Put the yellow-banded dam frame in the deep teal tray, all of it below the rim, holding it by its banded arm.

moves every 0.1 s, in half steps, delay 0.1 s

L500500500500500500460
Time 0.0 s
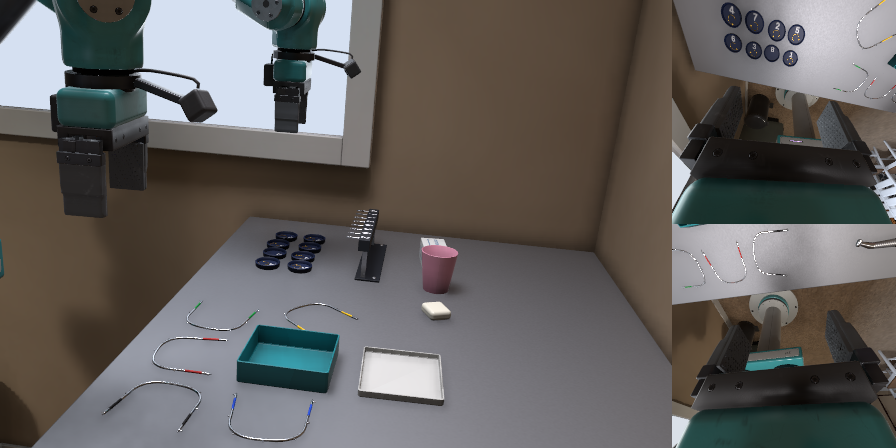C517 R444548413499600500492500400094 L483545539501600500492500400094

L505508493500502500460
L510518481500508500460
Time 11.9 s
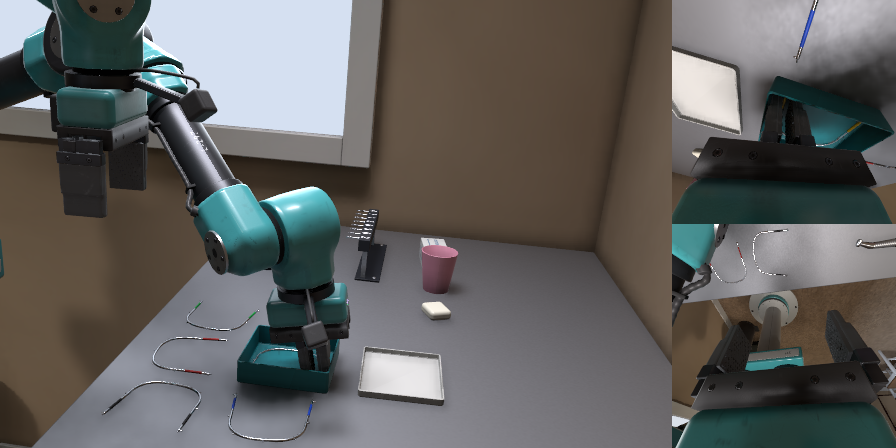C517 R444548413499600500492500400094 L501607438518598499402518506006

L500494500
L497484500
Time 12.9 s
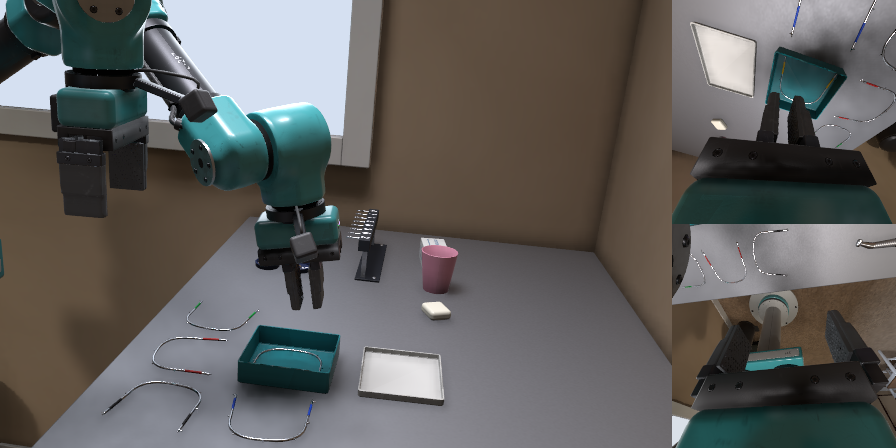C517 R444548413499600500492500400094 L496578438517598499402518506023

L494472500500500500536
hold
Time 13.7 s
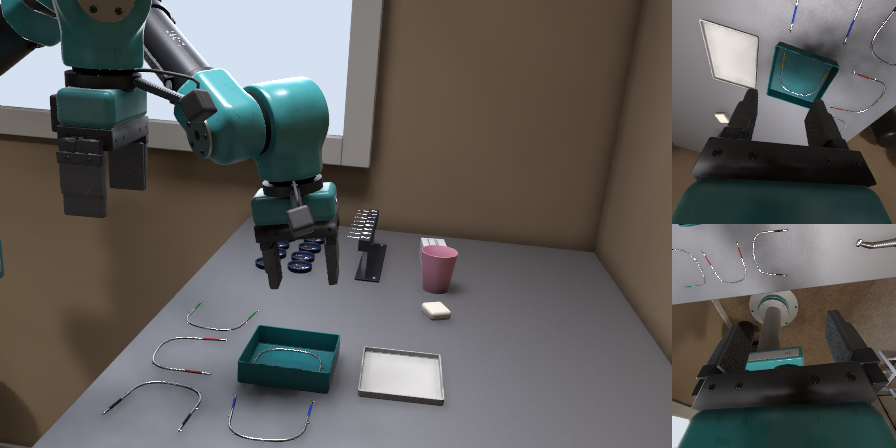C517 R444548413499600500492500400094 L495575438517598499402518506059

hold
hold
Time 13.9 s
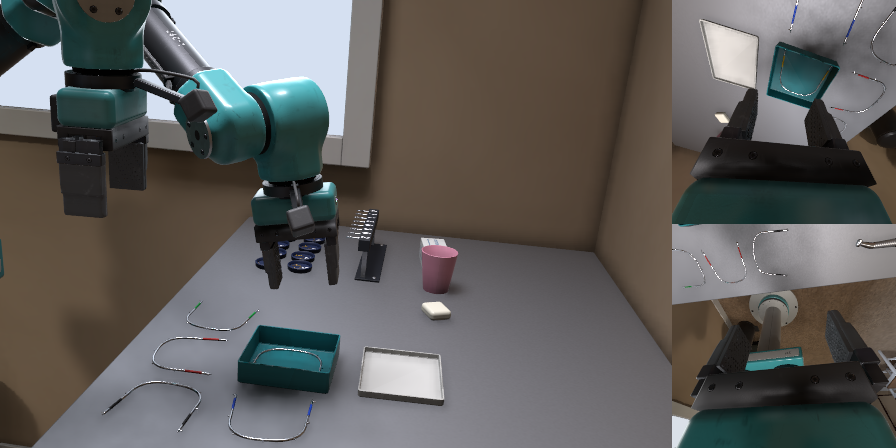C517 R444548413499600500492500400094 L495575438517598499402518506059

hold
hold
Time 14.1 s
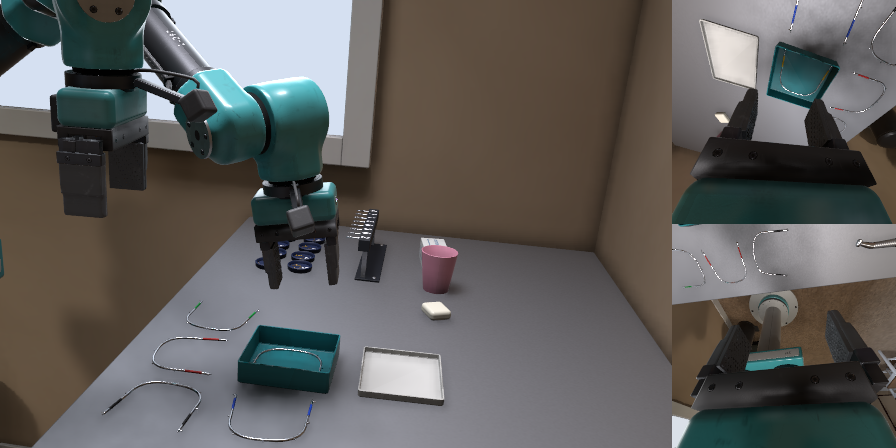C517 R444548413499600500492500400094 L495575438517598499402518506059

done
